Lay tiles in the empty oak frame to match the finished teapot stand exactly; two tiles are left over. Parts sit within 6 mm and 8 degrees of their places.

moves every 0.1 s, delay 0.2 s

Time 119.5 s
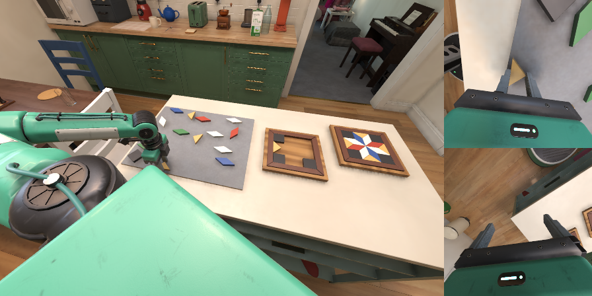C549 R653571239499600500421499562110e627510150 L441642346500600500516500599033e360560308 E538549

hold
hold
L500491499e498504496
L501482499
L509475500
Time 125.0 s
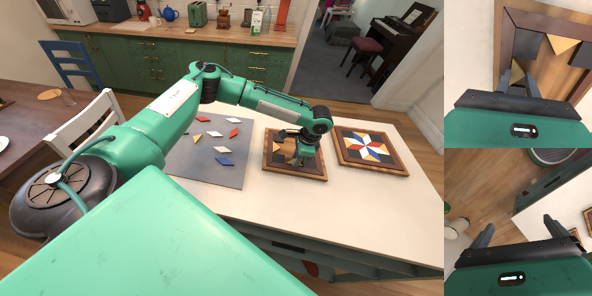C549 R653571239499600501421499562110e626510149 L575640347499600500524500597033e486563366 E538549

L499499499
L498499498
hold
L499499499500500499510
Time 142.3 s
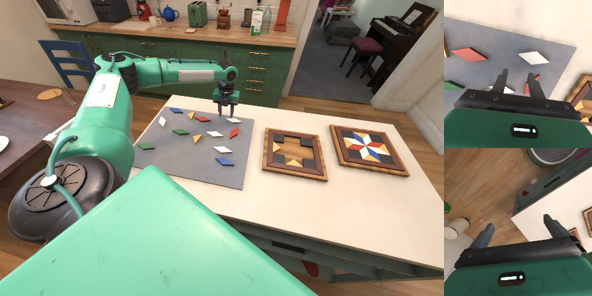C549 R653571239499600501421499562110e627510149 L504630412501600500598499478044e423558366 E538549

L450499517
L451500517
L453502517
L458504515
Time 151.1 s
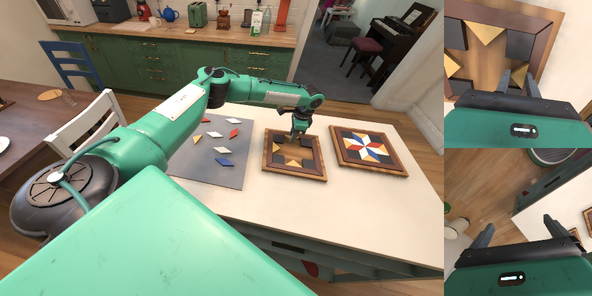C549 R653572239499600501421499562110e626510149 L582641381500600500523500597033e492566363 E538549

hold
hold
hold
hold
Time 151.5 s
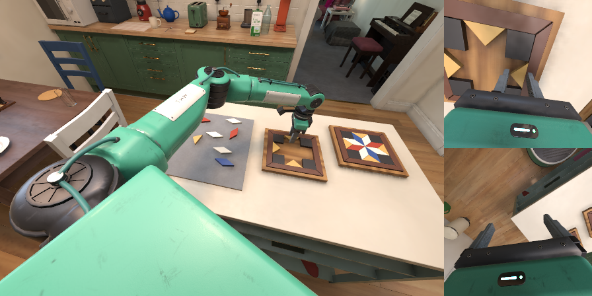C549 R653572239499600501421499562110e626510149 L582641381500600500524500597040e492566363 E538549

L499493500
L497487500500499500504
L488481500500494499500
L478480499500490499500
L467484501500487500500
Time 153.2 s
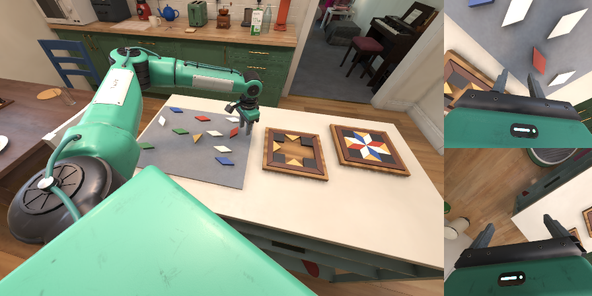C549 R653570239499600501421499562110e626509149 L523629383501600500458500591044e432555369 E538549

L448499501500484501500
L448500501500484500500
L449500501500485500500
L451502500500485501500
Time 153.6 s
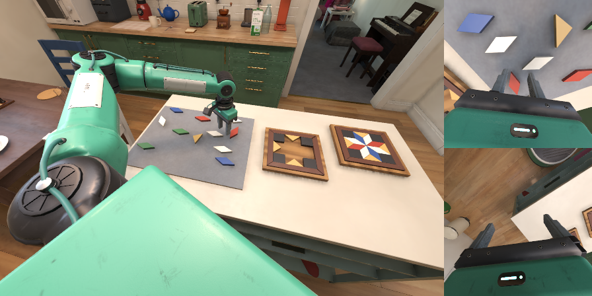C549 R653570239499600501421499562110e627509149 L501630384500600500438500578044e411556362 E538549

L455504500500485501500
L464507500499485500500
L472509501499485500500
L482509500500489500500
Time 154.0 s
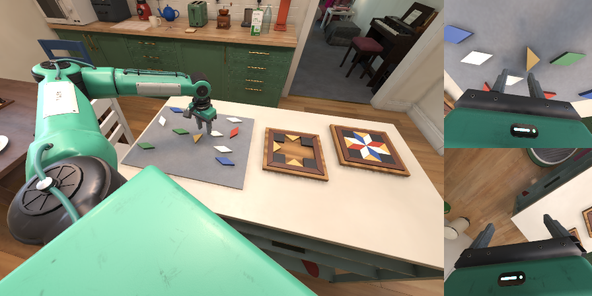C549 R653570239499600501421499562110e627509149 L480631385500600500421500562044e394558352 E538549

L490508500500493500500
L495504499
L498501499
hold
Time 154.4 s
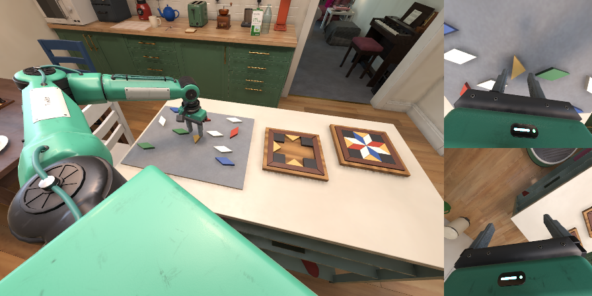C549 R653570239499600501421499562110e627509150 L471634385501600500412501548044e388559347 E538549

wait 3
L500499499
L501499499
hold
hold
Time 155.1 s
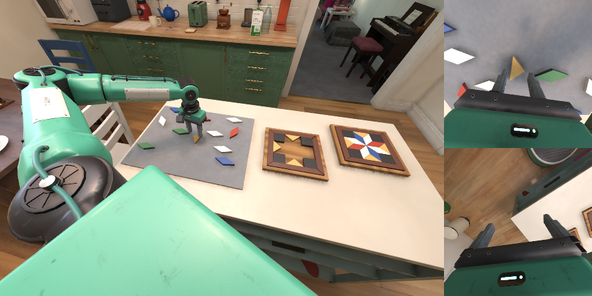C549 R653570239499600501421499562110e627509150 L471635385500600499411501547044e388559347 E538549

hold
L500506499
L500512499501499500500
L499513499e504498504
L499510499500500500500
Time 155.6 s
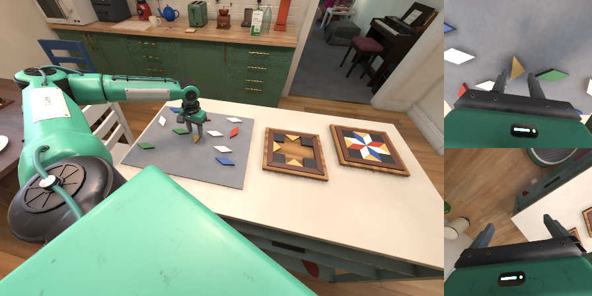C549 R653570239499600501421499562110e627509150 L471636385500600499412501547044e388559347 E538549

L500505499
L500502499
L499500499
L499499499500500500460
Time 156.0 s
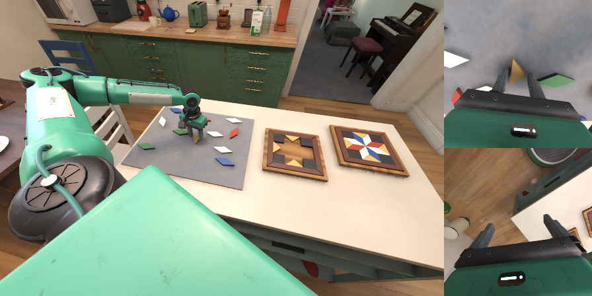C549 R653571239499600501421499562110e627510149 L471642385500600500411500546044e389560348 E538549

L499499499500500500460
L500499499500500500464
hold
hold
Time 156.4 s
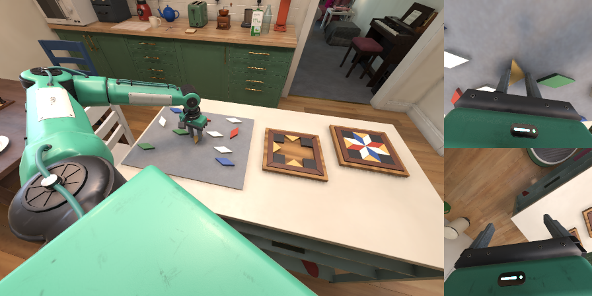C549 R653571239499600501421499562110e627510149 L471642385500600500411500546033e389560348 E538549

hold
L499491499
L501481499
L510475497500499500500
L521474495500498500500
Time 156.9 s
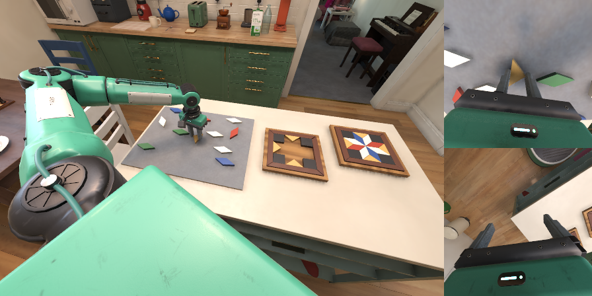C549 R653571239499600500421499562110e627510149 L471640385500600500411500546033e389559348 E538549

L533479494500498500500
L542486492500498500500
L548492490500497500500
L551496489e543495525
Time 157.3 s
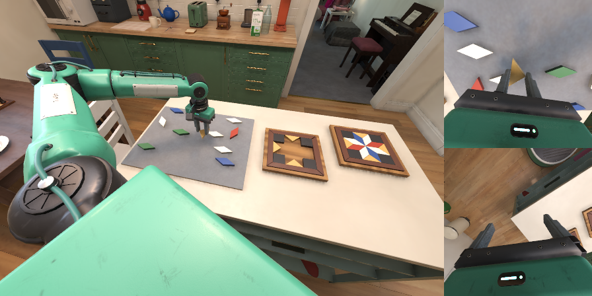C549 R653571239499600501421499562110e627509150 L482630383500600500410500544033e394558352 E538549

L552497489500498500500e545493524
L552498489500497500500
L553499489500497499500
L552499490500498499500
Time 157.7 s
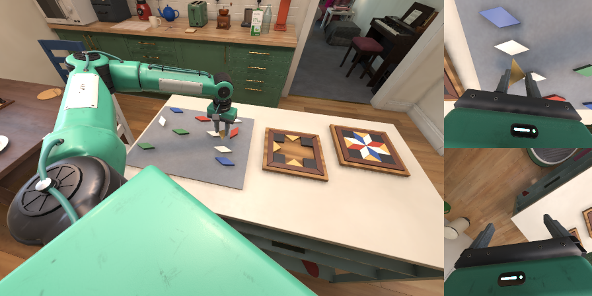C549 R653570239499600500421499562110e627509149 L504628379499600500408500540033e411555362 E538549

L551499489500498499500
L551499489501498499500e552499511
Re502498502 L552499489501498500500e553498508
L552499489500497500500e554501505
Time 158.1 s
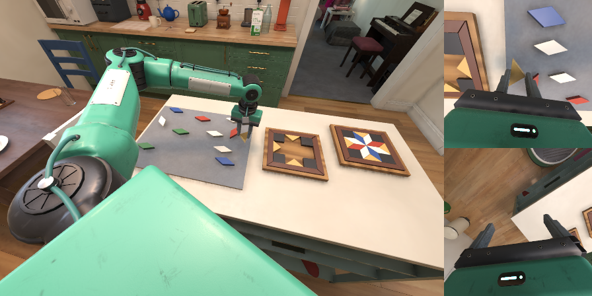C549 R653571239499600500421499562110e626510149 L527629374500600499407500537033e433556369 E538549

Re500503502 L551500489500497499500e552504501
L551498490500498499500e552500498
L551499490500498499500
L552497490500497499500
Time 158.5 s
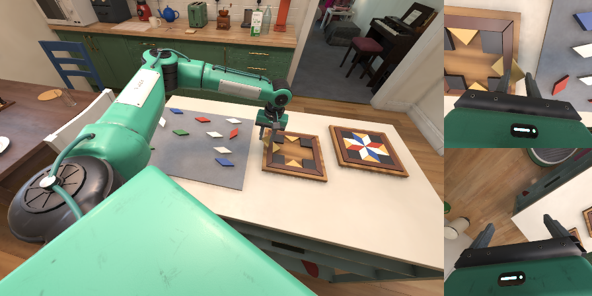C549 R653571239499600500421499562110e627509149 L550629369500600499406500533033e456556371 E538549

L551499490
L550501489501498500500
L547504490501497500500e550504484
L543506492
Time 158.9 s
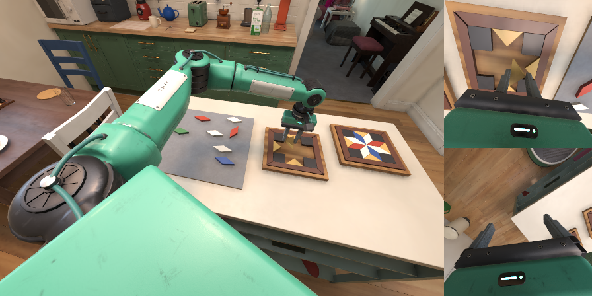C549 R653570239499600501421499562110e626509149 L574627364500600499405500530033e478556368 E538549

L535509493500498499500
L526513494500497499500
L517513497
L509512499
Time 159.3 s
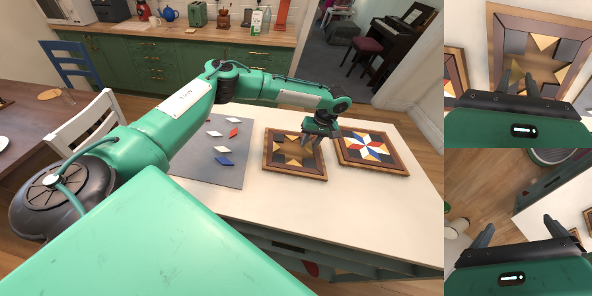C549 R653571239499600501421499562110e626510149 L591632361499600499403500526033e498560361 E538549

hold
L499501500
hold
hold
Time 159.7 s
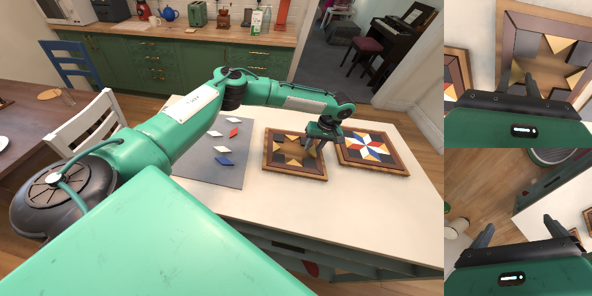C549 R653571239499600501421499562110e626510149 L595636360500600499403500525033e503564357 E538549

hold
hold
L498499500
L497499500
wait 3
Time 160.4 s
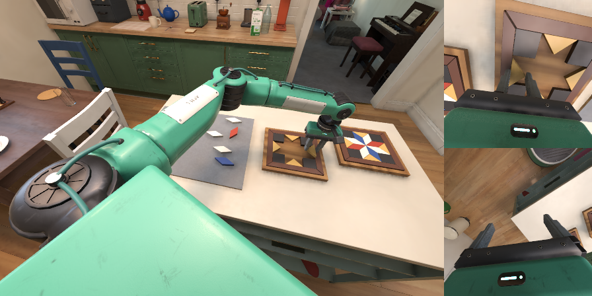C549 R653571239499600501421499562110e626510149 L595636360500600499403500525033e503564358 E538549

hold
L499501500
L499502500
L499504499
L499504499
L498504500
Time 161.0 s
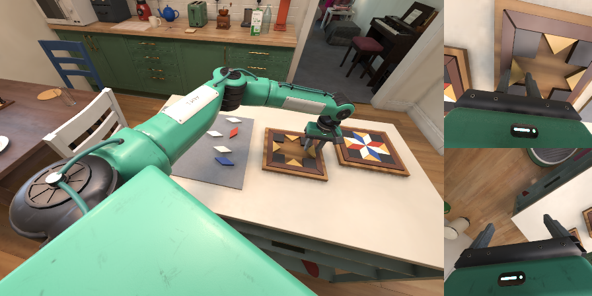C549 R653571239499600501421499562110e626510149 L595637360500600499403500525033e503564357 E538549

L498503500
hold
hold
hold
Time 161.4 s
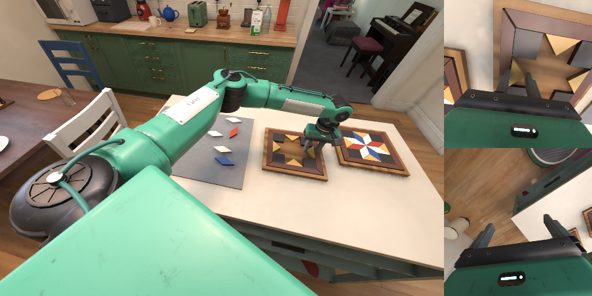C549 R653571239499600501421499562110e626510149 L595639360500600499403500525033e503565357 E538549

L500499499
L501499499
hold
L500499499500500499510
L500499499500500499507
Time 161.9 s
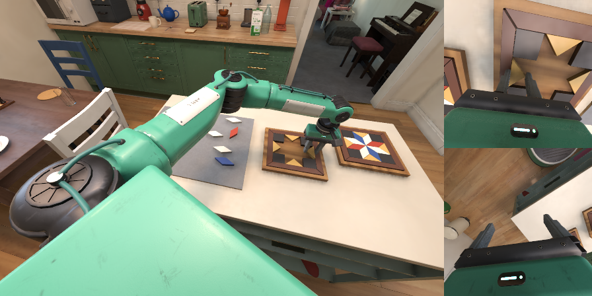C549 R653571239499600501421499562110e626510149 L596639360500600499403500525033e504566357 E538549

L499499500
hold
hold
hold
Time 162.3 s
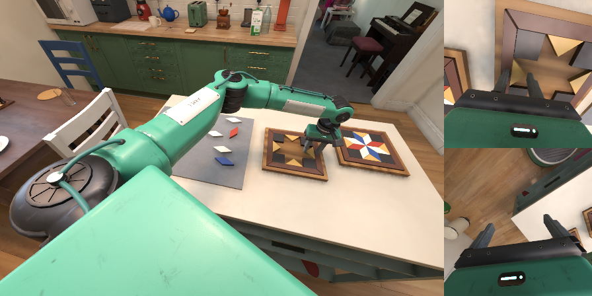C549 R653571239499600501421499562110e626510149 L596639360500600499403500525040e504566357 E538549

L498493500
L497487500500500500504e502490500
L489482503500499500500e492487505
L478480506
L465484510500499500500
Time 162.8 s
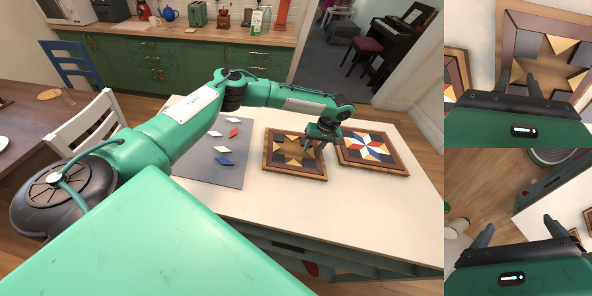C549 R653571239499600501421499562110e626509149 L596638360500600499403500525040e503563357 E538549

L456490513500498500500
L451494515
Re501499503 L448496516500499500500e453494515
L446498516500498500500e451495513
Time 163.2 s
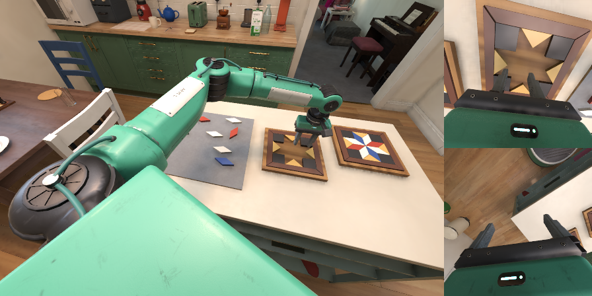C549 R653571239499600501421499562110e626510149 L582631364500600500403500523044e489560364 E538549

L445500516e451498509
L445500516499499501500e451499507
L446499516499498501500e453498503
L446499516e452498501
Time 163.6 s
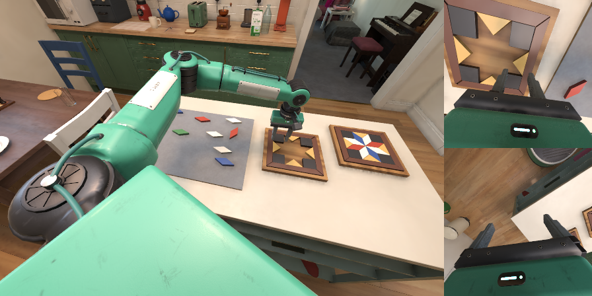C549 R653571239499600501421499562110e626510149 L559630372501600500402501520044e467557370 E538549

L446500516500499500500e450499498
L447499516500498500500
L445500516
L446499516500499501500
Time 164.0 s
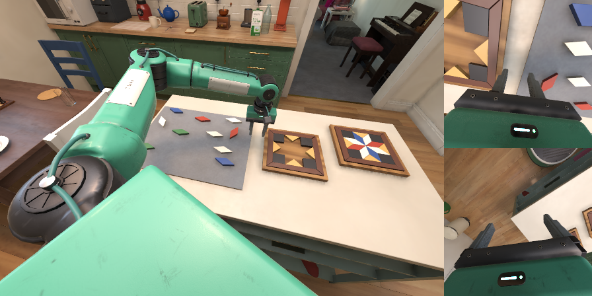C549 R653571239499600501421499562110e626510149 L537630379501600500402501518044e445556371 E538549

L446500516500498501500e458500489
L447500516e459500487
L447499516500499500500e458501484
L447500515500498500500e461502483
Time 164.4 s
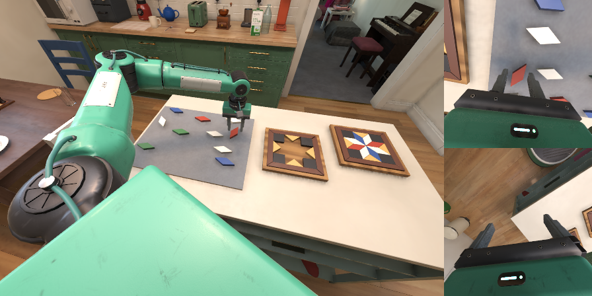C549 R653571239499600501421499562110e627510149 L513630386500600500401500516044e423557367 E538549

L447499515e463499481
L446499516500498500500
L446500516
L447500516500499501500
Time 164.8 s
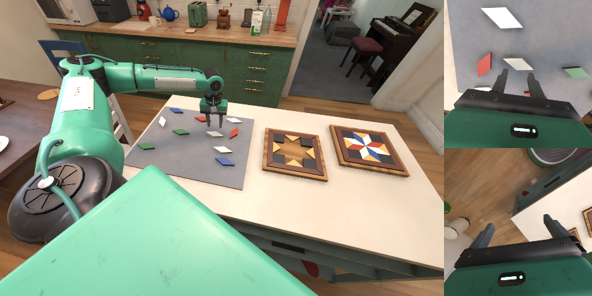C549 R653571239499600501421499562110e627510149 L490630394501600500401501514044e405557359 E538549

L446499516500498501500
L448499515
L447499516500499500500
L447500516500498500500
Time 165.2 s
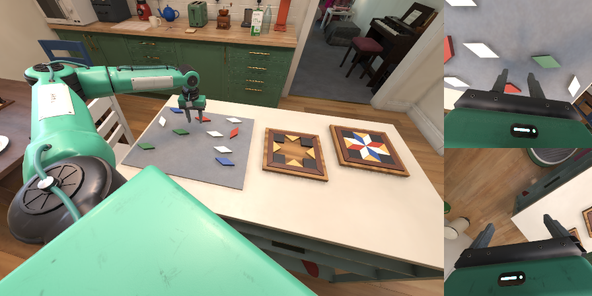C549 R653571239499600501421499562110e627510149 L467630401500600499401500511044e391558349 E538549

L447501515
L450502514501499501500
L456503513501498501500
L463506511
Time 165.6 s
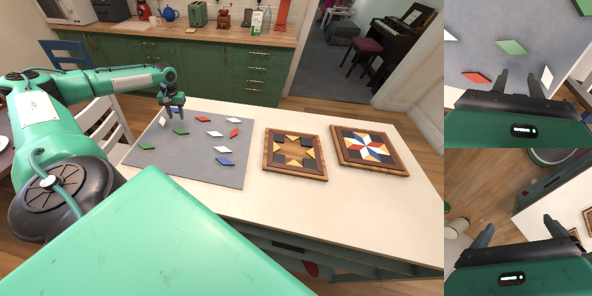C549 R653571239499600501421499562110e627510149 L443631409501600499400501509044e382559341 E538549

L471509508500499500500
L481509505500499500500
L489508502
L495504500
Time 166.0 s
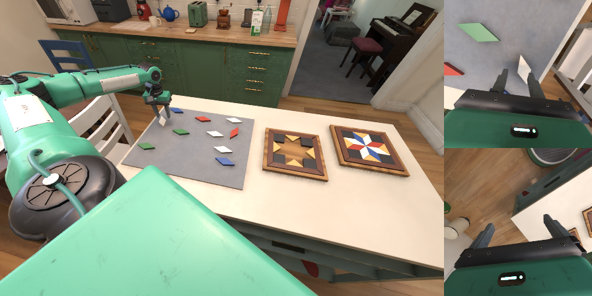C549 R653571239499600501421499562110e627510149 L427634414500600499400500507044e378559337 E538549

hold
hold
hold
hold
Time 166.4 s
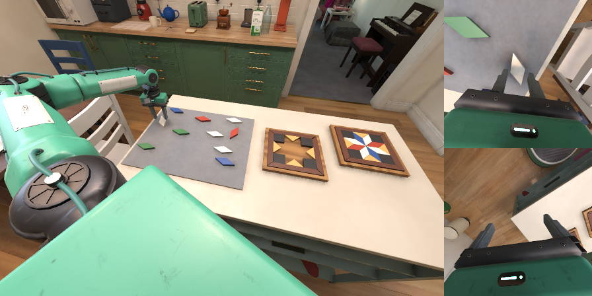C549 R653571239499600500421499562110e627510150 L424636415500600499400500507044e378559337 E538549

hold
L502498499
hold
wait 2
L500505499
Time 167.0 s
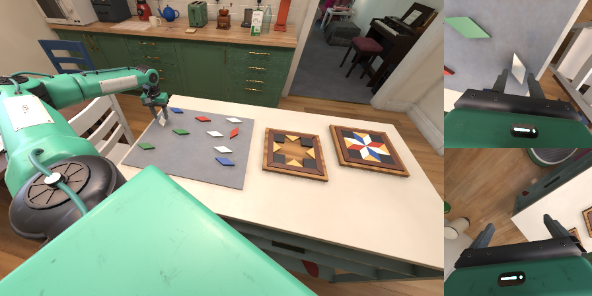C549 R653571239499600500421499562110e627510149 L425636415500600500400500507044e378559337 E538549

L500511499
L500512499
L500510499
L500506498
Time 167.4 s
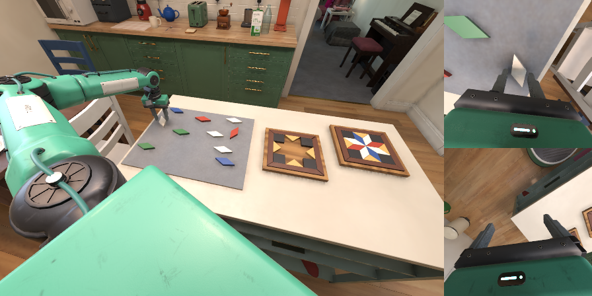C549 R653571239499600500421499562110e627510150 L425640415500600499400500507044e379560338 E538549

hold
L500499499
L500499499500500500460
L500499499500500500460
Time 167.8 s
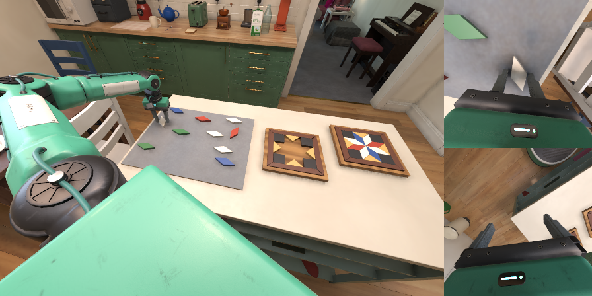C549 R653571239499600500421499562110e627510149 L425642415500600499400500507044e379560338 E538549

L500499499500500500462
hold
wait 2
L500491499
L501481499
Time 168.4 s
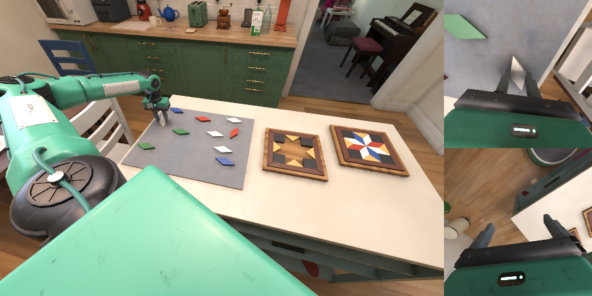C549 R653571239499600501421499562110e627510149 L425642415500600499400500506033e379560338 E538549

L509475495501502500500
L519474491500505500500
L530479487500508500500
L539486484500508500500
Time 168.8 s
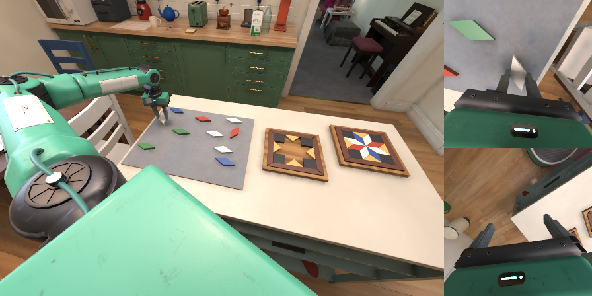C549 R653571239499600500421499562110e627510149 L428634414500600500400500509033e378559337 E538549

L545492481500508500500
L548495480500508500500e514497515
Re500497501 L549497480500508500500e517496517
L550499479500509499500e518497519
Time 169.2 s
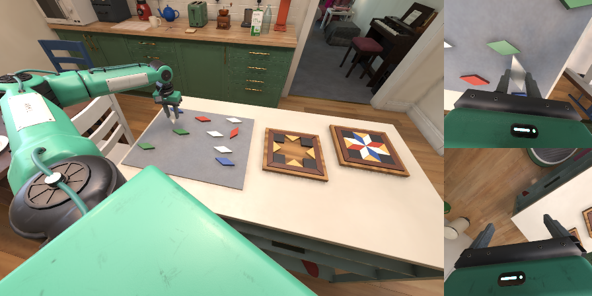C549 R653571239499600500421499562110e627510150 L445629407500600500402500521033e380559340 E538549

L549499479500509499500e520499519
L548499480499508500500e524498520
L548499480499508500500e527498521
L548499480500508500500e530497520
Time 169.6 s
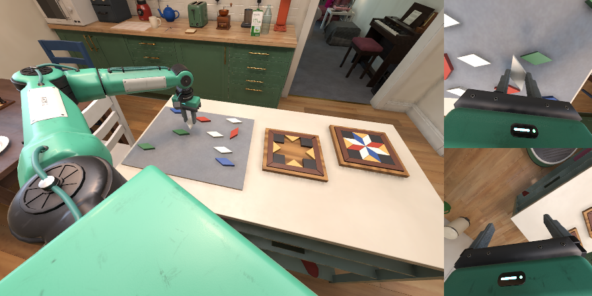C549 R653571239499600500421499562110e627509150 L467629398500600500406500533033e388558347 E538549

L548499480500508500500e530498521
L549498480500508499500e534499521
L549499479500508499500e538499521
L548499480500508500500e538496519
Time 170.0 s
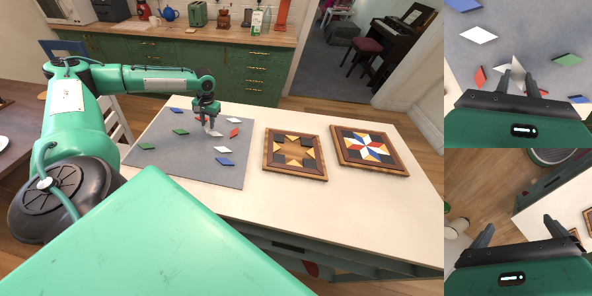C549 R653571239499600500421499562110e627509149 L488629390499600500411500545033e400557356 E538549

L548499480500509500500
L548498480500509500500
L549498480500508499500
L548499480500508499500
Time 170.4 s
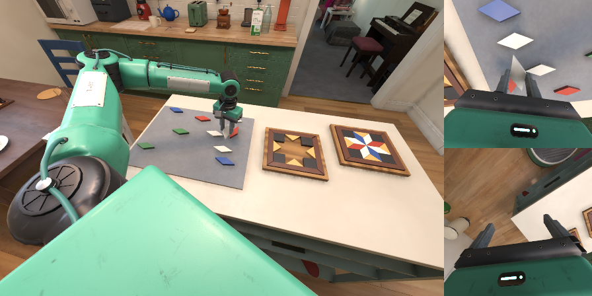C549 R653570239499600500421499562110e626509149 L509628381499600500417499556033e417555364 E538549

L547499480500508499500e546499510
L548499480500508500500e548497508
L549499480500508500500
L548499480500508500500
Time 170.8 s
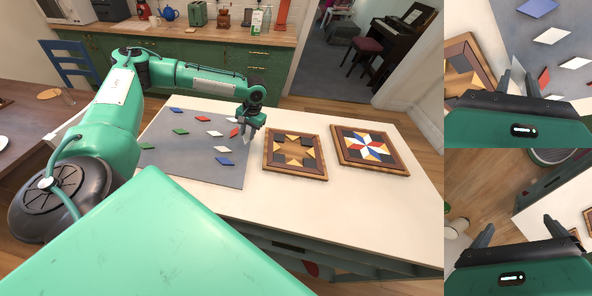C549 R653570239499600500421499562110e626509149 L531628372500600500425500566033e436555370 E538549

L548499480500509499500
L546501481500509499500e549502498
Re503498502 L544503482500508499500e547502495
L541505483500508499500
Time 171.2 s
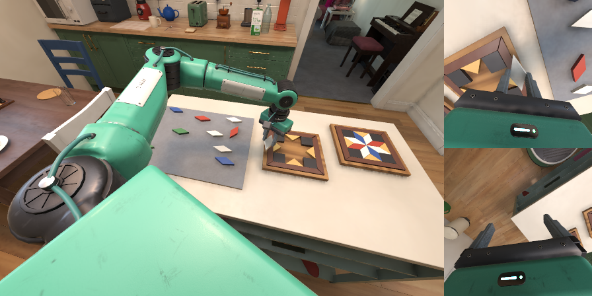C549 R653570239499600501421499562110e626509149 L552628363499600499434500575033e458556371 E538549

L533510485500508500500
L525510490501508499500
L515513494501506499500
L508511496500504499500
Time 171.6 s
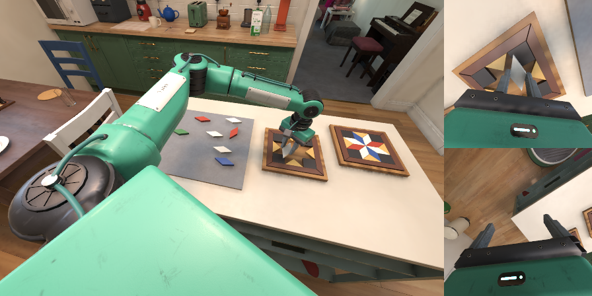C549 R653571239499600501421499562110e626510149 L569632356499600499443500582033e476559368 E538549

L502506498
hold
hold
hold
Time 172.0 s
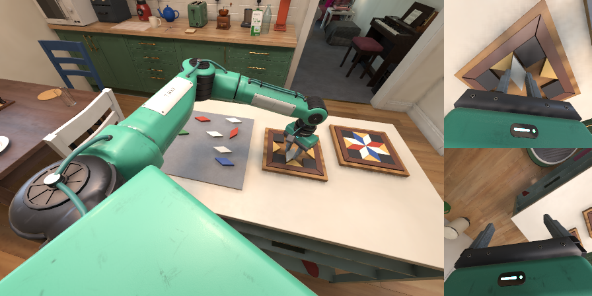C549 R653571239499600501421499562110e626510149 L573636355500600500448500585033e482562367 E538549

hold
hold
L498499500
hold
L498499500
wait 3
L498501500
L498502500
L499503500
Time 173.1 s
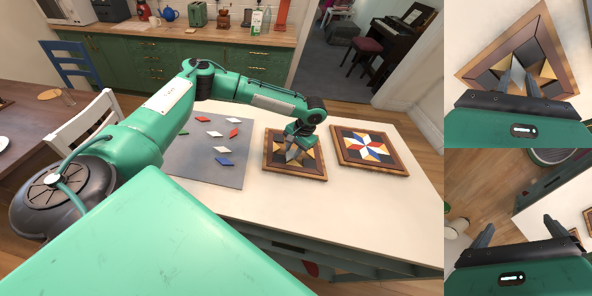C549 R653571239499600501421499562110e626510149 L572637355500600500448500585033e481562367 E538549

L499504500
L499505499
L499504499
L499502500
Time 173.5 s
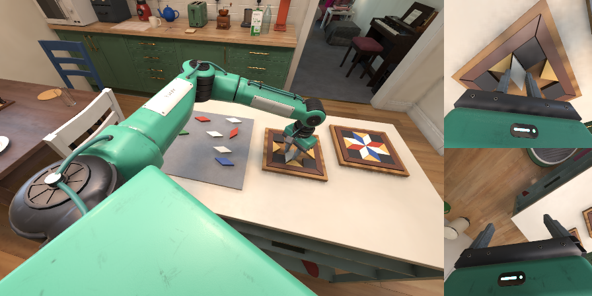C549 R653571239499600501421499562110e626510149 L572639355500600500448500585033e481563367 E538549

hold
hold
L497499498
L496499496
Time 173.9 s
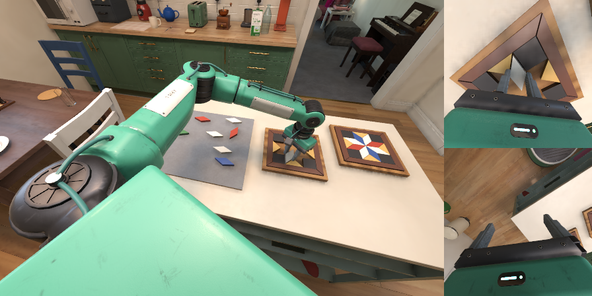C549 R653571239499600501421499562110e626510149 L572640355500600500448500585033e482564367 E538549

hold
L497499499500500500510
L498499500500500500507
hold
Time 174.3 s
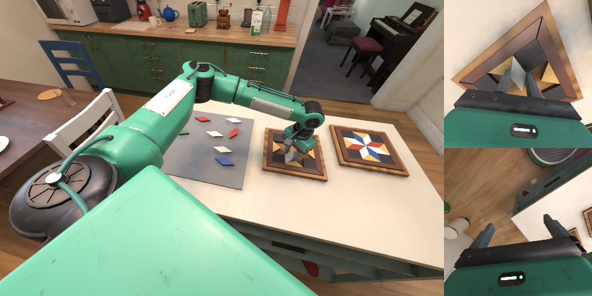C549 R653571239499600501421499562110e626510149 L572640354500600500448500585034e481564367 E538549

hold
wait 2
L499493500e501494500
L497487499500500500504
L489482499500504500500
